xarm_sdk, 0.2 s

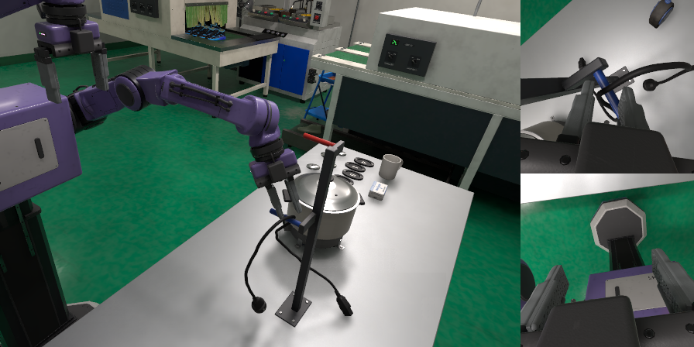R 355 53 559, 0 0 -100, 0 -100 0, 94. L 766 216 356, 50 -4 -87, -66 -66 -35, 29. Camera 985 -357 809, -39 76 -52, 86 51 9
right.set_servo_cartesian([354.6, 52.7, 558.8, -179.9, 0.0, 0.0])
right.set_gripper_position(850)
left.set_servo_cartesian([766.5, 216.4, 356.3, -157.7, -20.7, -53.3])
left.set_gripper_position(262)

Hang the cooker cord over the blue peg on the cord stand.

right.set_servo_cartesian([354.8, 52.7, 558.8, -179.9, 0.0, 0.0])
left.set_servo_cartesian([760.1, 216.5, 368.4, -157.8, -20.6, -53.3])
left.set_gripper_position(304)
